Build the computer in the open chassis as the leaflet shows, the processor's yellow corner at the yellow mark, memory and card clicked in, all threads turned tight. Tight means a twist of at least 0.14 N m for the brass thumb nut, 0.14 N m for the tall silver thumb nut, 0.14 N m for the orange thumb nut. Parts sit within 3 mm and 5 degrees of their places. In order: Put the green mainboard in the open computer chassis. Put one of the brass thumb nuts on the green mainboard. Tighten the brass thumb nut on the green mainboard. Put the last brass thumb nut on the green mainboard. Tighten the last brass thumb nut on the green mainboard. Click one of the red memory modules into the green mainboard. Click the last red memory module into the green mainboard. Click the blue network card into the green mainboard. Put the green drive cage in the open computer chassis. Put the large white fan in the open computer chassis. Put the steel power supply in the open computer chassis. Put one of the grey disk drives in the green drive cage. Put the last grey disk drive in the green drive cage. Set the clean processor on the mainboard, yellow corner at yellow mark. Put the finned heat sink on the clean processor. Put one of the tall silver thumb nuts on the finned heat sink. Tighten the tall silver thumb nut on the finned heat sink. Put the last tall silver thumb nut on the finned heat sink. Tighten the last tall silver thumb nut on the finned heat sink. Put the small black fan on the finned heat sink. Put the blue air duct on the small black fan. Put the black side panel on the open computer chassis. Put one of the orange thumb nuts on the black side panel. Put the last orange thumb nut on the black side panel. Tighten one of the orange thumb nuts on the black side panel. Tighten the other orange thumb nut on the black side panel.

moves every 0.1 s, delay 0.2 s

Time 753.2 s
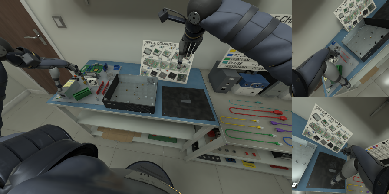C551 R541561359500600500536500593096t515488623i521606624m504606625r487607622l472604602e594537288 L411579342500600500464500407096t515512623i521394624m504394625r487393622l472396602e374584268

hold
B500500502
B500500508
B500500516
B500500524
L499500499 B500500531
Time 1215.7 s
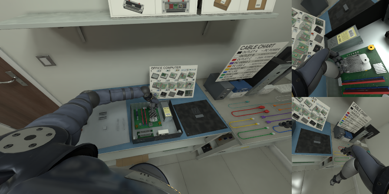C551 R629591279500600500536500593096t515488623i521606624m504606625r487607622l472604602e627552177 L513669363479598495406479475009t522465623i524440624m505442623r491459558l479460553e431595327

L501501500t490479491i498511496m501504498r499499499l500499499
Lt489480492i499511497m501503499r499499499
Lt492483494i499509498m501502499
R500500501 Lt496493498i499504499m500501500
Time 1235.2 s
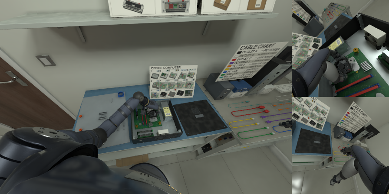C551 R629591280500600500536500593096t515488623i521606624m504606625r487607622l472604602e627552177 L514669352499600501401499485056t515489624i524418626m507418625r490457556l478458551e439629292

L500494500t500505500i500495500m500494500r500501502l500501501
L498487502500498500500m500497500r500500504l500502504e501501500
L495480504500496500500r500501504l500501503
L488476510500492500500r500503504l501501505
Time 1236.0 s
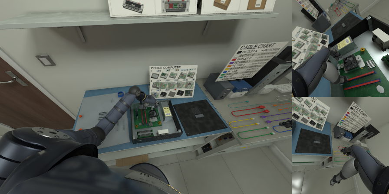C551 R629591280500600500536500593096t515488623i521606624m504606625r487607622l472604602e627552177 L506656359499600501406500466067t515494624i524412626m507412625r490460564l479461558e436628293

L459495533500474500500r500500501l500500501
L458499533500473500500e496500498
L458501533500473500500e499500499
L459505533500473500500e501499501
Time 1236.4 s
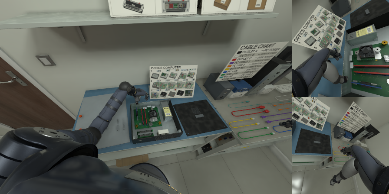C551 R629591280500600500536500593096t515488623i521606624m504606625r487607622l472604602e627552177 L488653373500600500426500432067t515494624i524412626m507412625r490460566l479461560e432627293

L459508533500474501500e502499503
L460512533501474501500
L460515533501474501500
L460517532500475500500
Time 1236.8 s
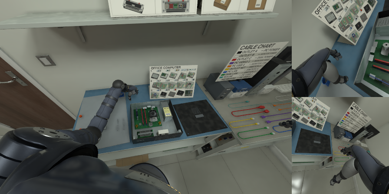C551 R629591280500600500536500593096t515488623i521606624m504606625r487607622l472604602e627552177 L470656388500600500459500409067t515494624i524412626m507412625r490460566l479461560e433627294

L461517532501475500500
L461518531501474501500
L462518531501475501500
L466517528501478501500
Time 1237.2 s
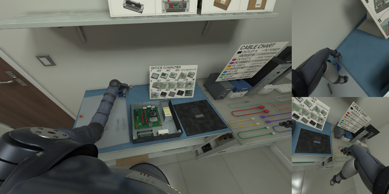C551 R629591280500600500536500593096t515488623i521606624m504606625r487607622l472604602e627552177 L452664401501600499496499400067t515494624i524412626m507412625r490460566l479461560e436625299

L472514523500482501500
L480510517500487501500
L487507511501491501500
L495504505
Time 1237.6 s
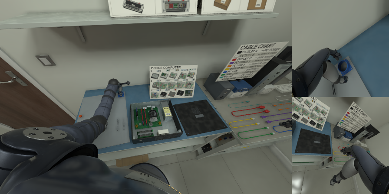C551 R629591280500600500536500593096t515488623i521606624m504606625r487607622l472604602e627552177 L439670411500600499523499403067t515494624i524412626m507412625r490460566l479461560e439620308

hold
hold
hold
hold
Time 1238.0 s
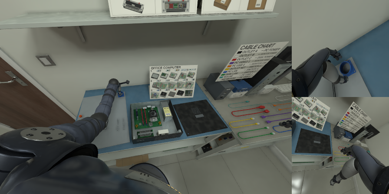C551 R629591280500600500536500593096t515488623i521606624m504606625r487607622l472604602e627552177 L438671413500600500527500404067t515494624i524412626m507412625r490460566l479461560e439619309

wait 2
L500502500t501497500m500501500
L500506500t501486500i499505500m500506500r500500498l500500498
L500511500t500496500i500501500m500502500r499500500l501500500
L500515500t500487499i500507500m500507499r500500498l500500498
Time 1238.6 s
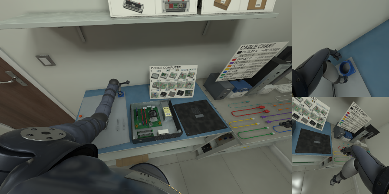C551 R629591280500600500536500593096t515488623i521606624m504606625r487607622l472604602e627552177 L438672413500600500527500404062t515490624i524413626m507414625r490460566l479461559e440619309

L499513499500499500500t500506500i500499500m500498500r500500501l500500501
L499509499t500507500
Lt500509500
L500501500
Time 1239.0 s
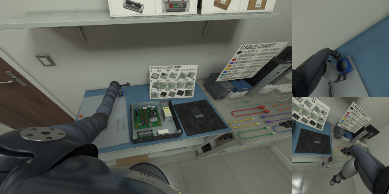C551 R629591280500600500536500593096t515488623i521606624m504606625r487607622l472604602e627552177 L438677412500600500528500404058t515489624i523415626m507416625r490460565l478461559e440619309

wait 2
L500500500t500494500i500507499m500505500
Li500509499
Lt500494500i500504500m500505500
Lt500495500i500503500m500505500
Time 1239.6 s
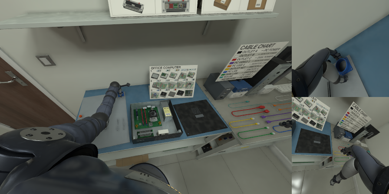C551 R629591280500600500536500593096t515488623i521606624m504606625r487607622l472604602e627552177 L438678412500600500528500404058t515490624i523418625m507417625r490460566l478461560e440619309

Lt500489499i500505500m500505499r500500499l501500499
Lt502473495i499514498m499512497r500500497l501500497
Lt503461488i498521496m499518495
Lt503468491i499518497m499515496r500500497l501500497
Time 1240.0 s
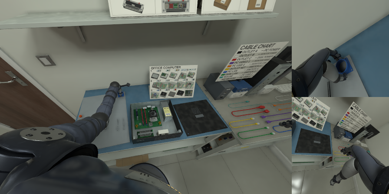C551 R629591280500600500536500593096t515488623i521606624m504606625r487607622l472604602e627552177 L438678412500600500528500404047t515484624i524422625m507422625r490460565l479461559e440619309

Lt502474493i499516497m500513497r500500497l501500497
Lt501482496i499512498m500509498
Lt501487498i499509499m500506499r500500497l500500498
Lt501491499i499507499m500504499r500499497l500500498
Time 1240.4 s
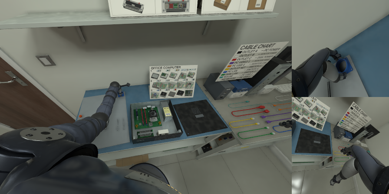C551 R629591280500600500536500593096t515488623i521606624m504606625r487607622l472604602e627552177 L438678413500600500528500404045t515482624i524422625m506423625r490460561l479461555e440619309

L500499500t500493500i499506500m501503500l500500498
L500496500t500494500i499505500m501502500l500499499
L502492498500502500500t500495500i500504500m500501500r499498499
L505487495500504500500t501496500i500503500r499499501l500499501
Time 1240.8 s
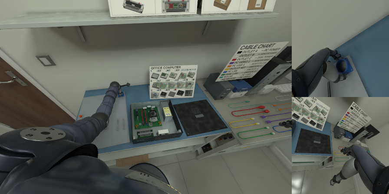C551 R629591280500600500536500593096t515488623i521606624m504606625r487607622l472604602e627552177 L438677413500600500528500404047t515485625i524423626m507423625r490459558l479461553e440619309

L512481490500508500500t501497499r500500502l500500502
L520477484500513500500m501500500r500501503l500500503
L528477478500518500500r500501503
L534478473500522500500t500494500m500501500
